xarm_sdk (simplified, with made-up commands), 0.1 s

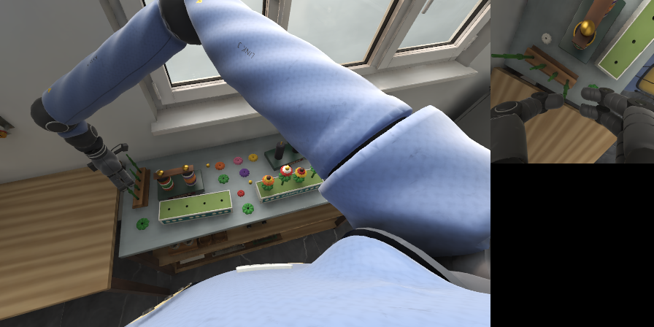R 644 338 949, 0 0 -100, -88 -47 0, 25, tips 0 -24 159, 15 23 160, -15 23 160. Base. Head -15 55. Camera 128 -19 1652, 55 -15 -82, -26 -97 0
arm.set_servo_cartesian([644.2, 338.4, 949.3, 179.9, 0.2, -61.8])
arm.set_gripper_position(138)
arm.move_thumb(0.0, -24.4, 158.5)
arm.move_index(15.2, 22.8, 159.7)
arm.move_middle(-15.2, 22.8, 159.7)
base.move(0.0, 0.0, 0.0)
head.move(-15.0, 55.0)

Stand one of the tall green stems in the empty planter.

arm.set_servo_cartesian([640.5, 359.8, 942.0, 179.9, 0.2, -53.8])
arm.set_gripper_position(137)
arm.move_thumb(0.0, -24.4, 158.6)
arm.move_index(15.2, 23.0, 159.7)
arm.move_middle(-15.2, 23.0, 159.7)
head.move(-14.9, 54.9)
